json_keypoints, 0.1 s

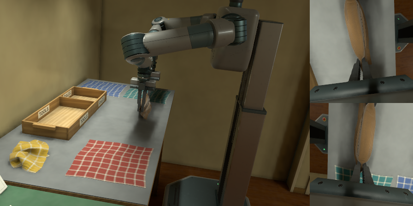R 461 -121 44, 0 0 -100, 100 0 0, 8. L 462 88 43, 0 0 -100, -100 1 0, 8. Base. Camera 254 1526 604, 9 -94 -34, -99 -13 10
{"right": {"points": [461.0, -120.8, 163.6, 446.8, -121.3, 43.7, 474.9, -121.4, 43.6]}, "left": {"points": [461.5, 88.0, 162.7, 448.0, 88.3, 42.6, 476.0, 88.0, 42.8]}, "base": [0.0, 0.0, 0.000]}

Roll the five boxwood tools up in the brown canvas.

{"right": {"points": [464.0, -120.8, 169.8, 449.9, -121.1, 49.8, 478.0, -121.3, 49.8]}, "left": {"points": [465.0, 88.0, 168.8, 451.7, 88.1, 48.8, 479.4, 87.8, 48.9]}}
